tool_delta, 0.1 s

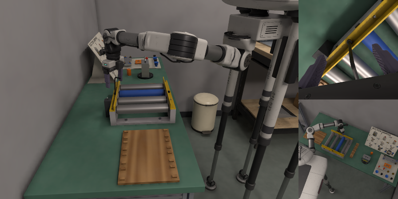R -179 401 945, -5 100 3, 49 0 87, 88. Base. Camera 553, -1 47 88, 100 1 0

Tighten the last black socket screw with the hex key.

R501504502500501500500 B500500500
